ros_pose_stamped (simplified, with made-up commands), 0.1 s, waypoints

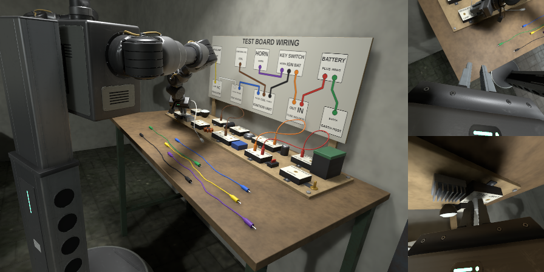R 678 89 56, 67 28 -68, -39 92 0, 11. L 467 348 274, 26 -46 -85, -87 -50 0, 20. Base. Camera -444 -828 415, 78 53 -33, 58 -81 6
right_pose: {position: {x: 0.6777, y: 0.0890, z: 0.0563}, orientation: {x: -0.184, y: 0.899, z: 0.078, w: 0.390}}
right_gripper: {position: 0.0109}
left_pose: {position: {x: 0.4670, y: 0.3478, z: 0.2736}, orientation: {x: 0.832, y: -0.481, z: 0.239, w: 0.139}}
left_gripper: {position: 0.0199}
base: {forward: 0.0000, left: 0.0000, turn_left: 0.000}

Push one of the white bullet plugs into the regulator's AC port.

right_pose: {position: {x: 0.6778, y: 0.0893, z: 0.0527}, orientation: {x: -0.181, y: 0.903, z: 0.076, w: 0.382}}
right_gripper: {position: 0.0179}
left_pose: {position: {x: 0.4677, y: 0.3484, z: 0.2733}, orientation: {x: 0.832, y: -0.482, z: 0.238, w: 0.138}}
